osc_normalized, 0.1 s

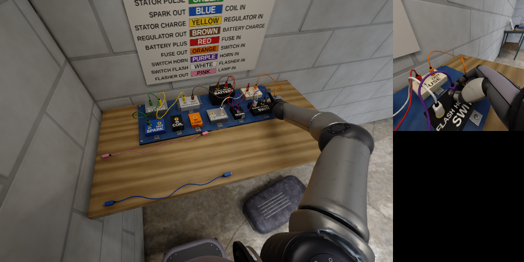R 651 -508 71, 76 22 -61, 28 -96 0, 3, tips 13 28 104, 14 49 105, 6 38 53, -8 36 47. Base. Head -14 52. Camera 124 -21 615, 60 -15 -78, -25 -97 0

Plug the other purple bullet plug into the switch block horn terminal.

[-0.001, 0.004, -0.010, -0.021, -0.006, -0.073, 1.00, 0.000, 0.000, 0.000, 0.000, 0.000, 0.000, 0.000, 0.000, 0.000, 0.000, 0.000, 0.000, 0.000, 0.000, 0.000, 0.000, 0.000]
